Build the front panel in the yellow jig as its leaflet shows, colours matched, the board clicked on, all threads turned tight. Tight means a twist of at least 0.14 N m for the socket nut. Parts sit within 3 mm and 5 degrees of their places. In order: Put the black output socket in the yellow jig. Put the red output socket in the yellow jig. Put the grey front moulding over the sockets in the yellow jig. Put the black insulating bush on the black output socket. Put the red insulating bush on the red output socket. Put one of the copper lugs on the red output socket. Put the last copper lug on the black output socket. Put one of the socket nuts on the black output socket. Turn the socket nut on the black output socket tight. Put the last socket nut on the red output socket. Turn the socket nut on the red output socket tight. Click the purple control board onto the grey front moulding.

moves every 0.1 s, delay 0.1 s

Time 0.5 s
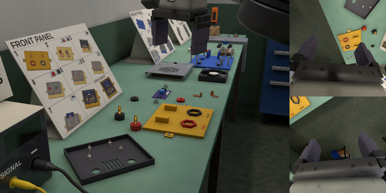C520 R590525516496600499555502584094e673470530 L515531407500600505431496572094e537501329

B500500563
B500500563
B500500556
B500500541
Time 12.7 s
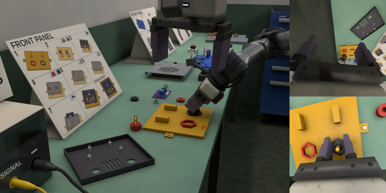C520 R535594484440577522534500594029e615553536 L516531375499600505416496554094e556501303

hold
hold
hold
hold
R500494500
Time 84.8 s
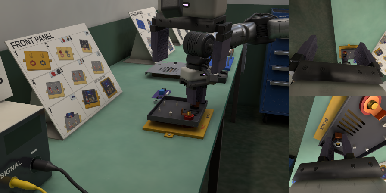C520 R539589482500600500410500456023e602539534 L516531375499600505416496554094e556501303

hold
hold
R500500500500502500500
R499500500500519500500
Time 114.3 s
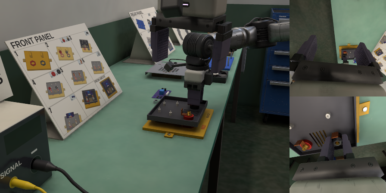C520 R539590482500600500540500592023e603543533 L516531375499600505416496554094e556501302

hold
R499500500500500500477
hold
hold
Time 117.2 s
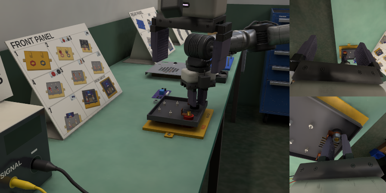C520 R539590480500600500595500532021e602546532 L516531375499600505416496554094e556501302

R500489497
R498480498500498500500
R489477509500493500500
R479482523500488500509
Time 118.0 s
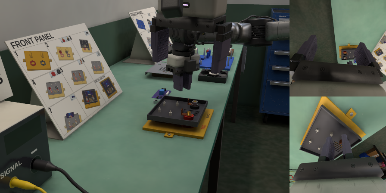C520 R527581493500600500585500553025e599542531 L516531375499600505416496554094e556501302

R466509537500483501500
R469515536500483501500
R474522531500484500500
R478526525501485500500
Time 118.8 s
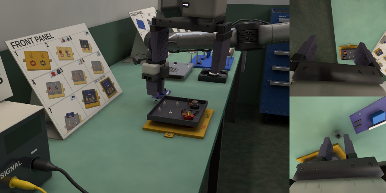C520 R508594514500600500559500581030e589544523 L516531375499600505416496554094e556501303

hold
R500502500500500500497
R500508500
R500515500
R500517500
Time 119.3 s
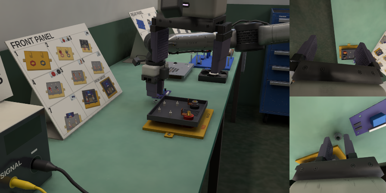C520 R507595514500600500559500581027e589545523 L516531375499600505416496554094e556501303

R500514500
R500508500
hold
hold
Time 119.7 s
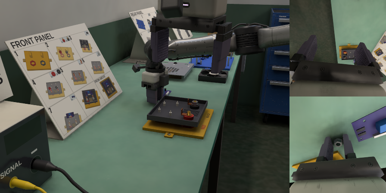C520 R507601514500600500559500581027e589547522 L516531375499600505416496554094e556501302

R500500500500500500482
hold
hold
hold
hold
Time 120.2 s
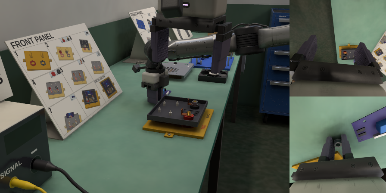C520 R507601514500600500559500581017e589547522 L516531375499600505416496554094e556501302

hold
R500499500
R500492500
R500485500
R500482500
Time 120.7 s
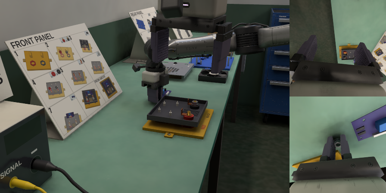C520 R508599514500600500559500581016e589547522 L516531375499600505416496554094e556501302

R500485500
R500491500
hold
hold
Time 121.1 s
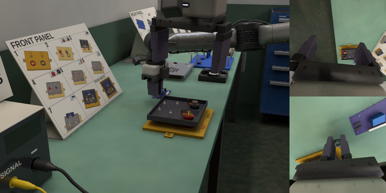C520 R508594514500600500559500581016e589544523 L516531375499600505416496554094e556501302

R500500500
hold
R501495498500499500500
R503486493500497500500
R507479483500496500500e503490506
R513477469500494500500
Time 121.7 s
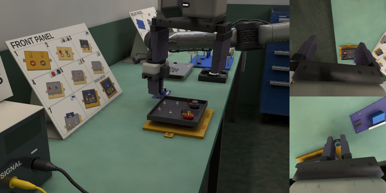C520 R508592513500600500557500582016e589544523 L516531375499600505416496554094e556501302

R518481458500493500500
R520487451500493499500
R521491449499494499500
R521492449499494499500
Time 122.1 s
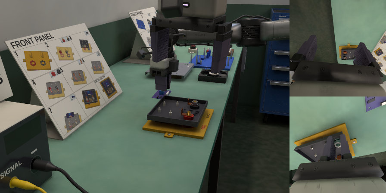C520 R515584498500600501550500587016e591541526 L516531375499600505416496554094e556501303

R521492450499494500500
R521493450500494500500
R520497451500493500500
R519503454500493499500
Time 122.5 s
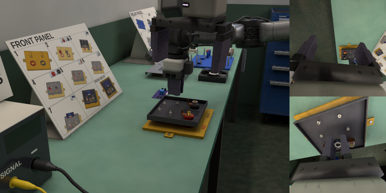C520 R523581477500600500542500591016e590542524 L516531375499600505416496554094e556501303

R515510464500494499500
R509515478500495500500
R504514491499497500500
R501508498
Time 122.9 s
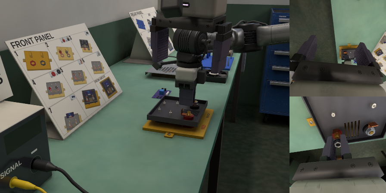C520 R530584462500600501534500594016e586545521 L516531374499600505416496554094e556501303

hold
hold
hold
R500501500500501500500
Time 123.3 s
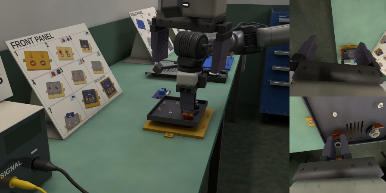C520 R530586462500600500533500594016e587546520 L516531375499600505416496554094e556501303

R499503501500503500500
R499505501500503500500
R500505501
R500505500
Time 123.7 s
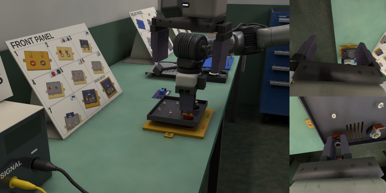C520 R530587462500600500536500593016e587547520 L516531375499600505416496554094e556501303

R500505500
R500504500
hold
hold
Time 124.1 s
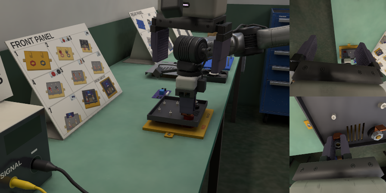C520 R530589462500600500536500593016e587548520 L516531375499600505416496554094e556501302

R500501501501523500500
R501501502501546500500e501502500
R501501502500558500500
R502501502500559500500
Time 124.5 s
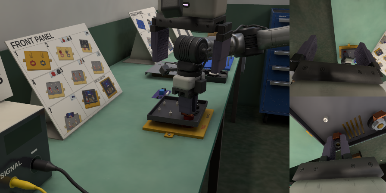C520 R530589462500600500570500572016e587548520 L516531375499600505416496554094e556501302

R502501501500559500500
R502501500501559500500
R502500500500559500500
R501500500500555500500
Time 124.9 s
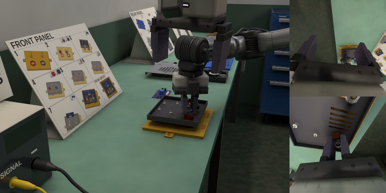C520 R531589463500600500599500486016e588552520 L516531375499600505416496554094e556501303

R501500500500536500500
R500500500500515500500
hold
hold
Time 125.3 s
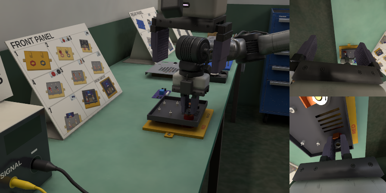C520 R531589462500600500590500456016e589553519 L516531375499600505416496554094e556501303

R499500500500500500510
R499500500500500500507
hold
hold
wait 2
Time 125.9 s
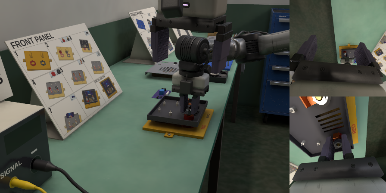C520 R531589463500600500590500456023e589553519 L516531375499600505416496554094e556501302

R501500500500496500500
R500500500500477500500
R498500500500456500500
R497500500500444500500
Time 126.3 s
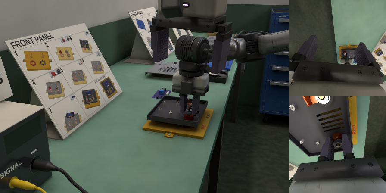C520 R531589462500600500594500467023e589553520 L516531375499600505416496554094e556501303

R498500500500441500500e497489502
R498500500500440500500
R499500500500440500500
R499500499500441500500
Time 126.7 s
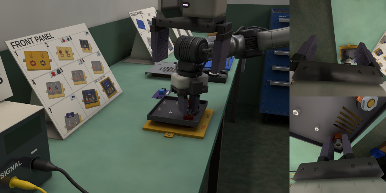C520 R530589462500600500589500546023e587549520 L516531375499600505416496554094e556501303

R499499498500441500500
R499500498500441500500
R499500498500441500500
R500500498500441500500
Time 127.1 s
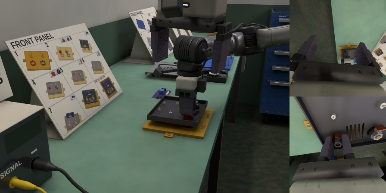C520 R530589462500600501526499597023e587547520 L516531375499600505416496554094e556501303

R500499497499440500500
R501500498500440500500
R501500499500441500500
R502500499500441500500
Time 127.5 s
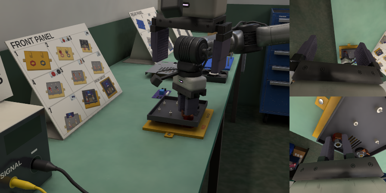C520 R530589461500600500445500584023e586545520 L516531375499600505416496554094e556501303

R502500498500440500500e499491502
R502500499500441500500
R502499500500441500500
R502500500500441500500
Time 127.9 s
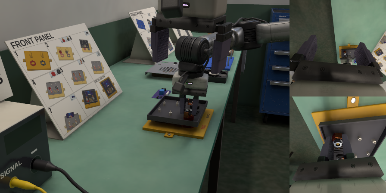C520 R531589460500600500401499515023e586542521 L516531375499600505416496554094e556501302

R502500500500444500500
R501500501500464500500
R500500501500485499500
hold
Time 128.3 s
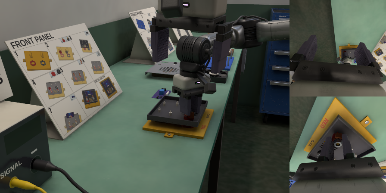C520 R531589461499600500416499446023e586540522 L516531375499600505416496554094e556501303

R500500500500500500486
hold
hold
hold
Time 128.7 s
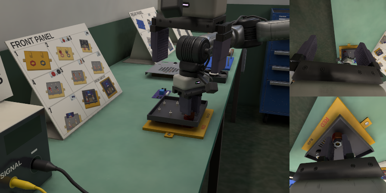C520 R531589461500600500417500444023e586540522 L516531375499600505416496554094e556501303

hold
hold
R500500500500504500500
R499500500500524500500
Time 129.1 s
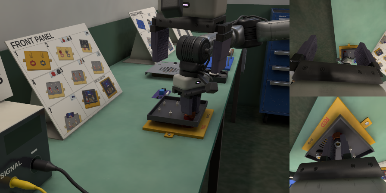C520 R531589461500600500417500444016e586540522 L516531375499600505416496554094e556501303

R498500499500545500500
R498500499500557500500
R498500500500559500500
R498500500500559500500
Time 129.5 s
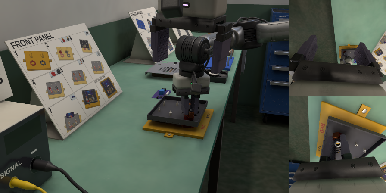C520 R531589461500600500400500493016e586542521 L516531375499600505416496554094e556501303

R497500501500559500500e500503499
R498500501500559500500
R498500501500559500500
R498500502500560501500
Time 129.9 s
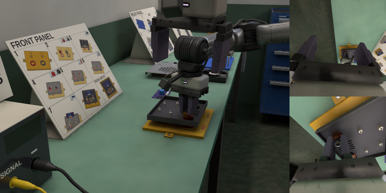C520 R530589461500600500428500569016e586544521 L516531375499600505416496554094e556501303

R498500502500560501500
R499500502500559500500
R499500502500559500500
R499500502500559500500
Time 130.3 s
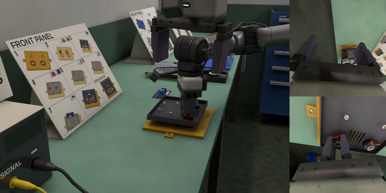C520 R530589462501600500514500599016e587547520 L516531375499600505416496554094e556501303

R500500502501559500500e502503501
R500500502501560500500
R501500502501560501500
R501500502500560501500
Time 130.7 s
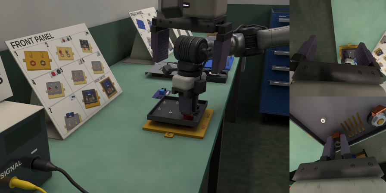C520 R530589462501600500576499565016e587548520 L516532375499600505416496554094e556501302

R501500501500559500500
R501500501500559500500
R501500500501556500500
R501500501500537500500
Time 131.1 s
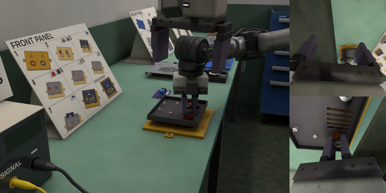C520 R531589462501600500599499487016e588552520 L516531375499600505416496554094e556501302

R500500501500515500500
hold
hold
R499500501501500500510
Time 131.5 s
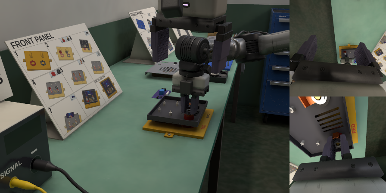C520 R531589462500600499589499455016e589553519 L516531375499600505416496554094e556501303

R499500501501500500507
hold
hold
hold
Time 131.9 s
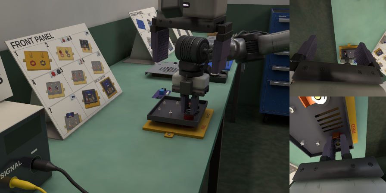C520 R531589462501600500589499455020e588553519 L516531375499600505416496554094e556501303

hold
R501500499500496500500
R500500500500476500500
R498500500500455500500
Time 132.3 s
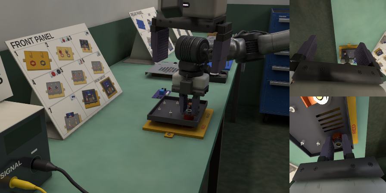C520 R531589462501600500591500460023e588553519 L516531375499600505416496554094e556501303

R498500501500443500500
R498500500500441500500e498490502
R498500499499441500500
R498500499499441500500
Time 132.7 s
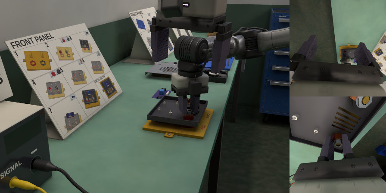C520 R530589462500600501593500536023e588550520 L516531375499600505416496554094e556501303

R499500499500441500500
R499500498500440501500
R499500498500440500500
R499500498500441500500
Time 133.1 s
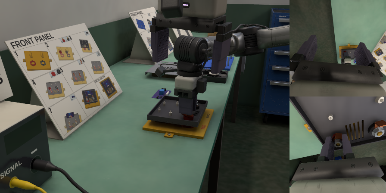C520 R530589462500600500535500594023e587548520 L516531375499600505416496554094e556501302

R500500498500441500500
R500500498500441500500
R501500498500440500500
R501500498500441500500e499491502
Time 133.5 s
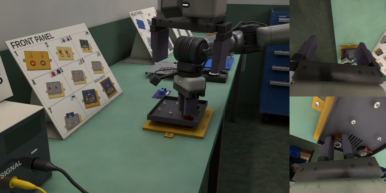C520 R530589461500600500455500589023e586545520 L516531375499600505416496554094e556501302

R502499498499441500500
R502500499500441500500
R502500500500440500500
R502500500500440500500
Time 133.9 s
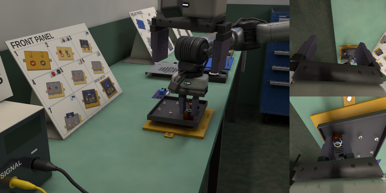C520 R530589461500600500403500526023e586543521 L516531375499600505416496554094e556501302

R502500500500441500500
R502500500500445500500
R501500501500464500500
R500500501500485500500
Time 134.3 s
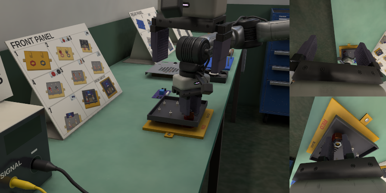C520 R531589460500600500414500449023e586541521 L516531375499600505416496554094e556501302

hold
R500500500500500500486
hold
hold
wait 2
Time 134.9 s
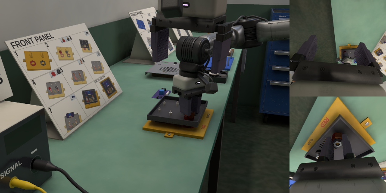C520 R531589461500600500417500444023e586541521 L516531375499600505416496554094e556501302

hold
R500500500500504500500
R499500500500524499500
R498500499500545499500
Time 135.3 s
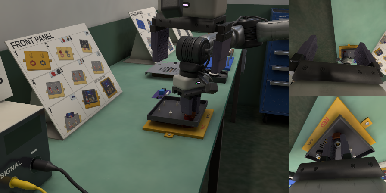C520 R531589461500600500416500446016e586541522 L516531375499600505416496554094e556501302

R498500499500556500500
R498500500500559501500
R498500500500559500500e499501499
R497500500500559500500
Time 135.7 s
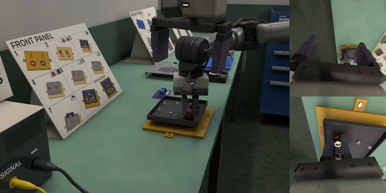C520 R531589461500600500401500514016e586543521 L516531375499600505416496554094e556501302

R497500501500559500500
R498500501500560501500
R498500501500560501500
R498500502500560501500
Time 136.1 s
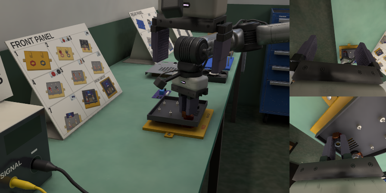C520 R530589461500600500444500583016e586544521 L516531375499600505416496554094e556501303

R498500502500559500500
R498500502500559500500
R499500502500559501500
R499500502500560501500
